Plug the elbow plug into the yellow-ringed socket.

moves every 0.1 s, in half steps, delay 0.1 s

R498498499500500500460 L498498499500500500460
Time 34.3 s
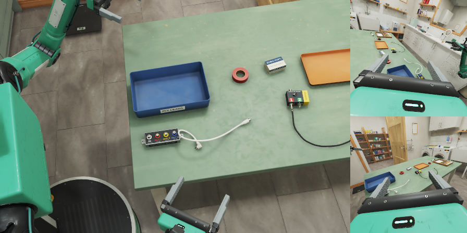C560 R500714322546509588588488455110e437785236 L448706466587516453453492412110e349774486

R496508505497500501460 L505508489504502502460
R493520516494500504460 L515524472508508506460
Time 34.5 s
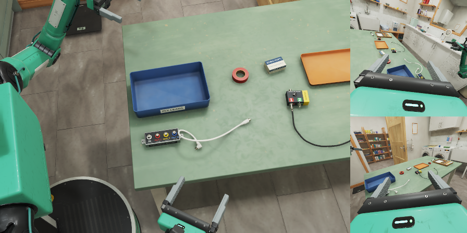C560 R500715322546510588589488455084e437785236 L448707465586517452453492412086e349774486

R489536530490498507460 L528544451514514513460
R486548542487498510500 L539560437519518517474
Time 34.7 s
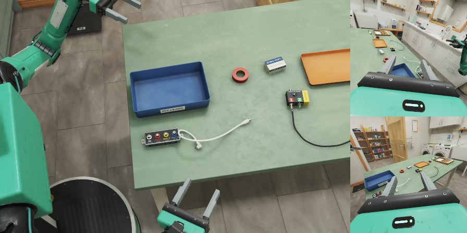C560 R499718326545514588589489456045e437785236 L451711461583523449449494414049e350773487

R483558547484498511500 L545570428520518518500
R482558549484498512500 L546574426522520519500e540484509
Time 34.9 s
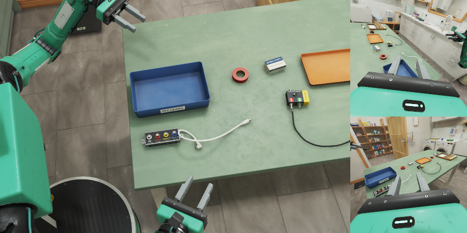C560 R498723329545519588589490457044e437785236 L455717455579530446445497417044e351771488

R481558546484496512500 L543572427521520521500e552486506
R481556546484496511500 L543572427521520521500
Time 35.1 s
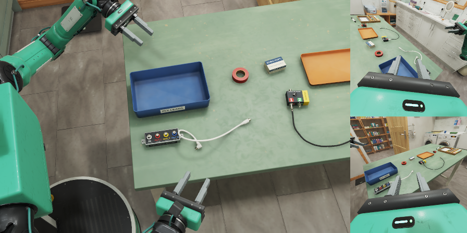C560 R496729335543526587590491458044e438785237 L460725448573540444439499421044e354770489

R481558548484496511500 L543572427521520521500
R481556548484498512500 L543572427522522519500
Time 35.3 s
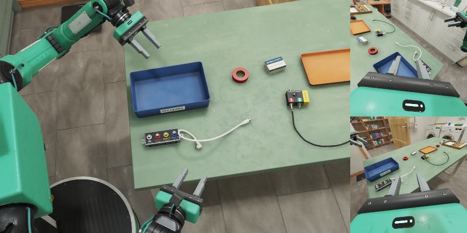C560 R494736340540532586591492460044e439786239 L465732440565549442434500425044e360768489

R481558546481498513500 L543572427522522519500
R481558546481496513500 L543570429523522521500
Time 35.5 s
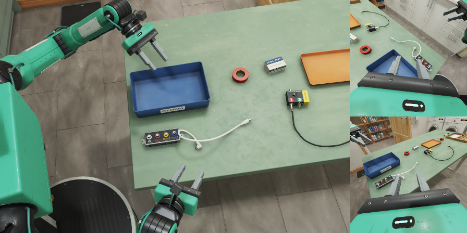C560 R492743347538542583592495461044e442786243 L471742431555560442426501432044e372767487

R481558546484496512500e517510540 L542568431521520521500e589502468
R483554547486498511500 L541566433520518518500e583506462
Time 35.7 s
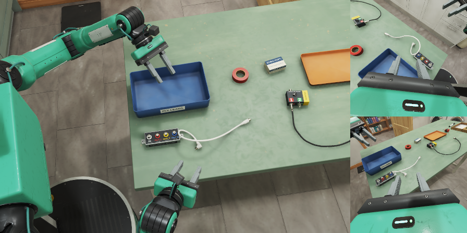C560 R491748350535547581593496463044e443786245 L475748426547567443422501437044e377767486

R481554548487498510500 L541566433519518515500e579508456
R481554546488498508500 L541566433519518515500
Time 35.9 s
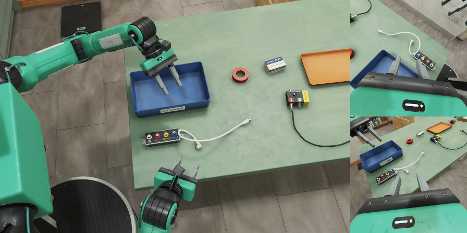C560 R489754356532552579593498463044e444788249 L479755419539574445418500442044e386767482

R485548539488498508500 L536558439516514514500
R489536530490498507500 L527542455513510510500
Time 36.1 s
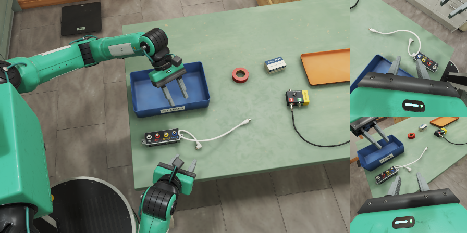C560 R487760361530557577593499464044e444789253 L484762411531580448415499448044e394768477

R490518517 L513524475508506506500
R493506506 L504508491
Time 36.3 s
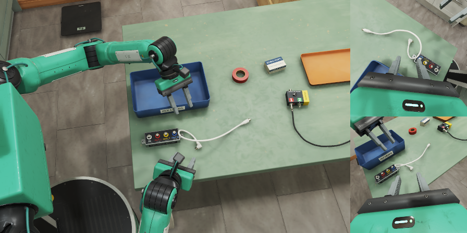C560 R487764364528560575594500465044e445790256 L486767407526583450413498450044e400768474

hold
L498496499
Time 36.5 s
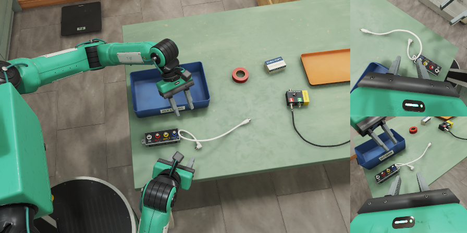C560 R486764364528560575594500465044e445790256 L487767407526583451413498451044e401767473

hold
hold
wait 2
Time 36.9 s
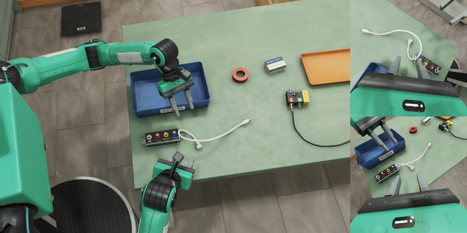C560 R486764364528560575594500465044e445790256 L487767407526583451413498451044e401767473

L498496499
hold
hold
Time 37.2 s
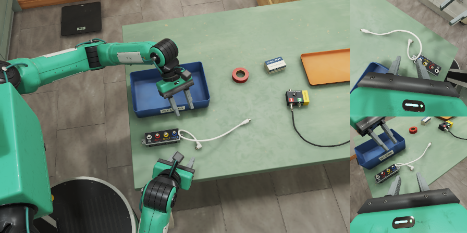C560 R486764364528560575594500465044e445790256 L487767407526583451413498451044e401767473

L499502497500500500486
L504514486497494501500
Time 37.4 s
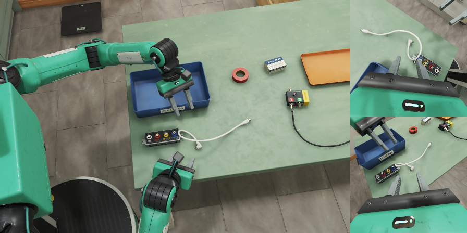C560 R486764364528560575594500465044e445790256 L487767407526583451413498451040e401767473

L510532474497488501500
L517552462497488501500
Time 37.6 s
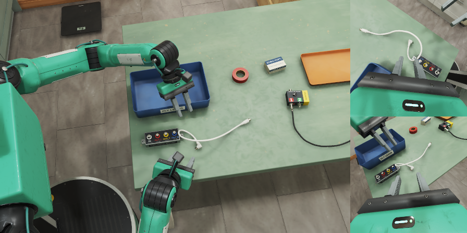C560 R486764364528560575594500465044e445790256 L488769405527583451415497448030e401768472

L521564457500490500500
R498498499 L524572456500494500500
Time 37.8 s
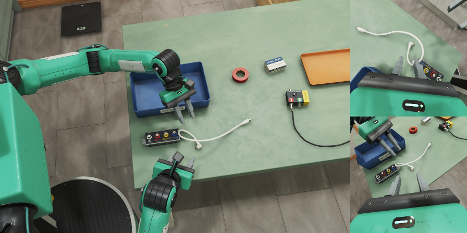C560 R486764364528560575594500465044e445790256 L490775401529582451417496445030e401771470

L523568458
L519554467
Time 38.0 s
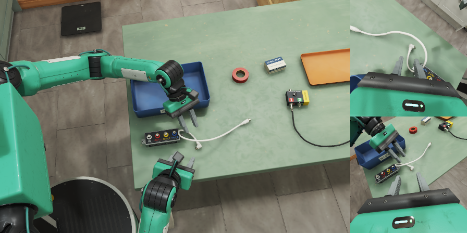C560 R486764364528560575594500465044e445790256 L493783396530582452418496443030e402774466

L512534479
L506518487
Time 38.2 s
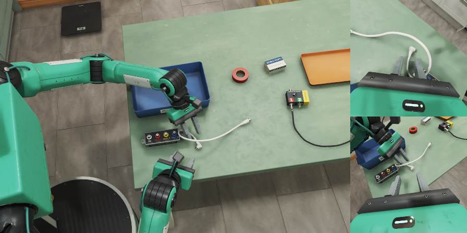C560 R486764364528560575594500465044e445790256 L495789393530582452418496443030e403777462

L501510494
L499506497
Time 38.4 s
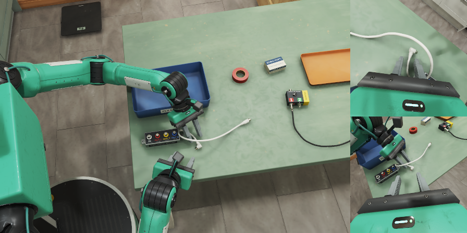C560 R486764364528560575594500465044e445790256 L495790392530582452418497443030e403777462

hold
hold
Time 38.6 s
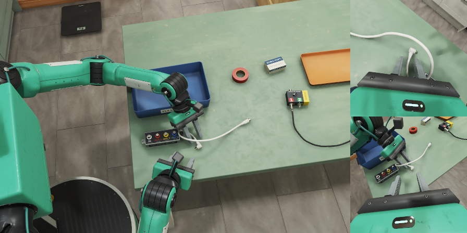C560 R486764364528560575594500465044e445790256 L495790392530582452418497443030e403777462

R497498501 L498498499500500500470
hold
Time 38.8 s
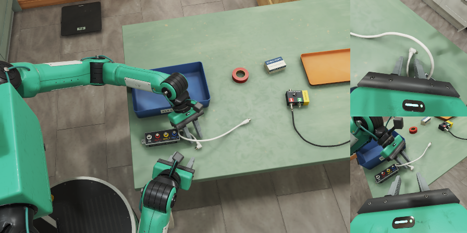C560 R486764364528560575594500465044e445790256 L496790392530582452418497443028e403777462

hold
hold
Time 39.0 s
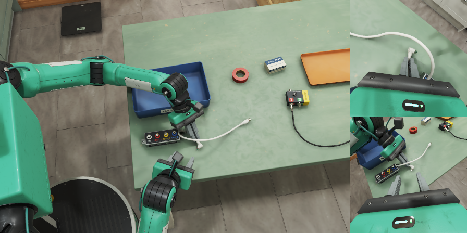C560 R486764364528560575594500465044e445790256 L496790392530582452418497443005e403777462

hold
hold
R501494503500502509492 L496480500498508499500e506498496
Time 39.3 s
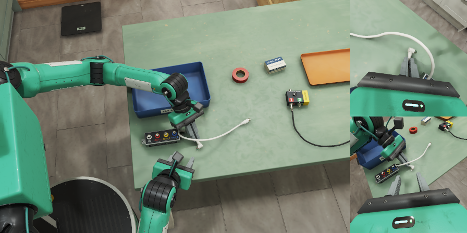C560 R486764364528560575594500465044e445790256 L496790392530582452418497443005e403777462

R502488505503504519500 L493456497497518497500
R503482508503504528500 L491432496494528495500
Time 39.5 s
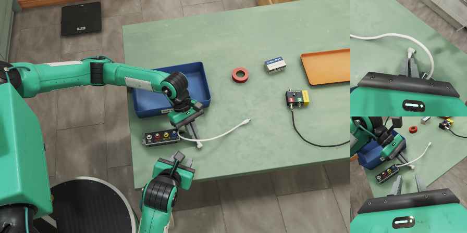C560 R486764364526561575593504464036e446790257 L495788392529582450416497446005e403777461

R502480510504504535500 L489420495492534494500
R504478511505504537500 L489422495493538492500
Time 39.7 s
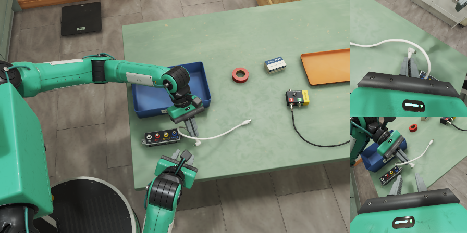C560 R487762365521562575592515463036e448790260 L494780391525580445410498456005e406775462

R506478511505506537500 L487432494493540492500
R504476511505506537500 L487446494492538494500
